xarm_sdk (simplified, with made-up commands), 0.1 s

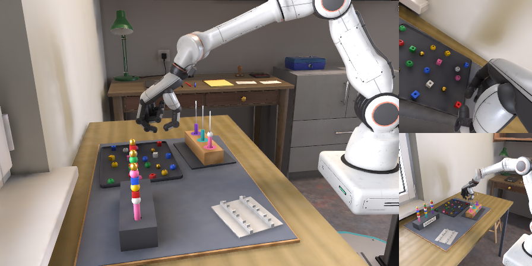R 729 -76 62, -9 1 -100, 100 4 -9, 7, tips 24 47 154, 25 87 157, 9 62 105, -14 58 93, -30 55 85. Base. Camera 623 981 427, -2 -94 -33, -100 2 0
arm.set_servo_cartesian([729.3, -75.7, 61.7, -174.9, -0.6, 92.3])
arm.set_gripper_position(42)
arm.move_thumb(24.4, 46.7, 154.4)
arm.move_index(25.2, 87.2, 156.8)
arm.move_middle(8.7, 62.0, 105.2)
arm.move_ring(-14.0, 57.6, 93.3)
arm.move_little(-30.1, 55.3, 84.5)
base.move(0.0, 0.0, 0.0)

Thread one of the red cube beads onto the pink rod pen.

arm.set_servo_cartesian([737.3, -81.9, 46.5, -175.4, -0.1, 89.8])
arm.set_gripper_position(41)
arm.move_thumb(24.5, 47.0, 154.4)
arm.move_index(24.6, 86.2, 156.5)
arm.move_middle(8.6, 62.3, 105.6)
arm.move_ring(-14.0, 57.5, 93.5)
arm.move_little(-30.5, 55.6, 83.8)
base.move(-0.1, 0.0, 0.0)
